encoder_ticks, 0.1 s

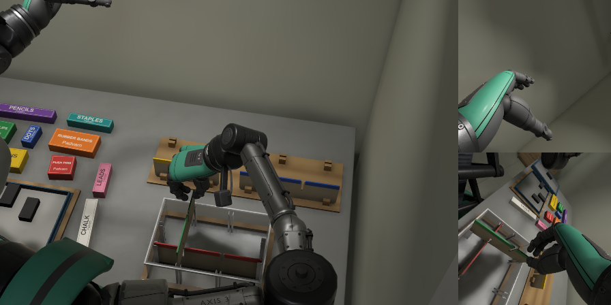R joints 95 60 -101 104 121 -59 -78, 442 -155 147, 16 3 -99, -29 96 -1, 6, tips 16 36 125, 24 58 125, 7 57 125, -10 41 66, -21 39 60. L joints 42 1 -19 131 0 -64 96, 502 33 555, 58 -81 12, -78 -59 -23, 96, tips 15 12 123, 21 -106 124, 4 -106 125, -13 -107 122, -28 -104 102. Torso joints 299. Camera -200 -545 1158, 58 28 -76, 45 -89 2
3132,2733,904,3231,3425,1372,1162,6,16,36,125,24,58,125,7,57,125,-10,41,66,-21,39,60,2527,2060,1837,3543,2053,1321,3137,96,15,12,123,21,-106,124,4,-106,125,-13,-107,122,-28,-104,102,299

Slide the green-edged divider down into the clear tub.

3127,2734,904,3230,3424,1374,1158,0,15,41,125,24,54,125,7,52,125,-10,41,66,-21,39,59,2527,2060,1837,3543,2053,1321,3137,96,15,12,123,21,-106,124,4,-106,125,-13,-107,122,-28,-104,102,299
